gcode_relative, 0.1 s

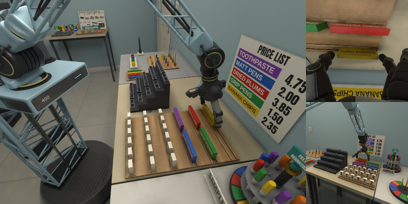R 848 165 61, 19 8 -98, -41 91 0, 134, tips 0 -80 176, 30 125 157, 0 78 178, -30 125 157. Base. Camera 748 -404 525, -23 76 -61, 96 27 -3

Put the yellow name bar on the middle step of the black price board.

G4 P0
